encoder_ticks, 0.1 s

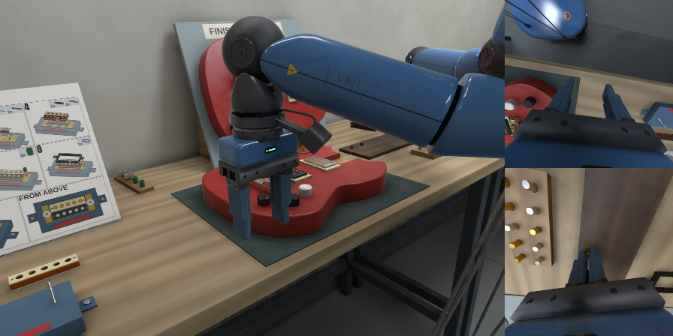R joints 39 14 77 0 -92 43, 428 -494 27, 0 0 -100, 99 15 0, 9. L joints 21 -15 123 0 -108 -31, 318 309 100, 0 0 -100, 17 99 0, 55. Torso joints 805. Base. Camera 13 624 340, 67 -66 -35, -71 -70 -5
2490,2213,2930,2050,1004,2532,9,2291,1880,3450,2047,814,1692,55,805,0,0,2048

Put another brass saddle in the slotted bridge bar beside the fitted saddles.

2489,2212,2945,2050,989,2527,6,2292,1880,3450,2047,814,1692,55,805,0,0,2048
